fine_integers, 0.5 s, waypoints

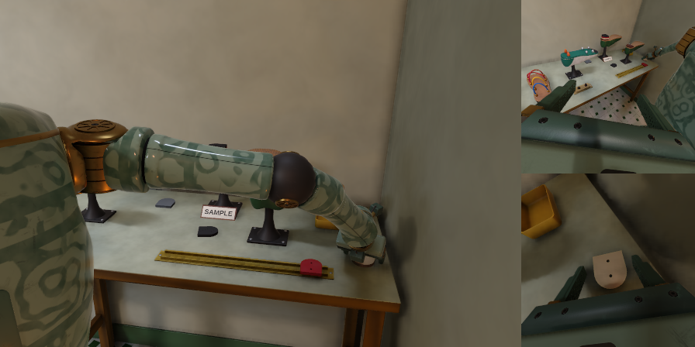R 1 -859 21, 32 -61 -73, -89 -45 -2, 82. L 405 95 346, 6 -94 -33, -100 -4 -7, 110. Base. Camera -555 -99 576, 75 -56 -34, -59 -81 2
63,-85923,2063,22236,-13794,8967,8242,40482,9540,34637,14649,-14792,11108,11000,0,0,0

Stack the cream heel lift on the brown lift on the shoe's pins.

75,-85850,1623,22238,-13796,8948,4240,40511,9555,34624,14647,-14790,11112,11000,-3,0,0
